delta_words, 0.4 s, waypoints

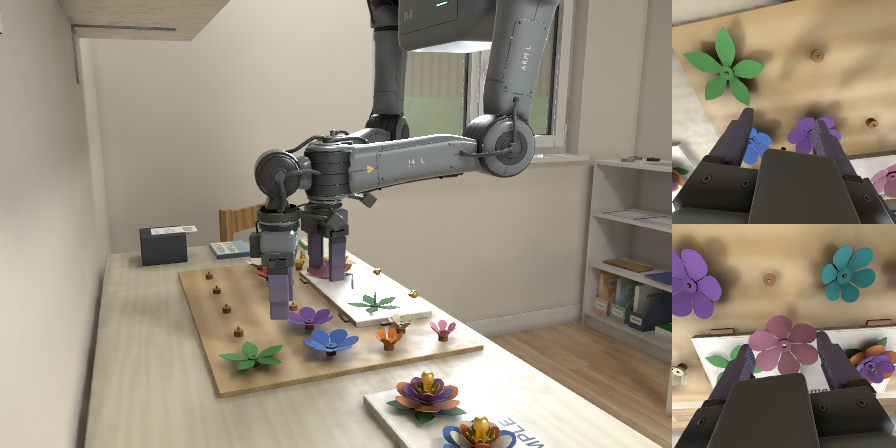R -22 303 1049, -1 100 1, -47 -1 88, 76. L -90 303 859, 0 100 1, -1 -1 100, 72. Base. Camera 381, 0 20 98, 100 1 0

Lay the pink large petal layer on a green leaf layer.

R right 74 down 1 near 47 cw 6 close 1 L left 18 down 6 near 74 ccw 2 B500500500
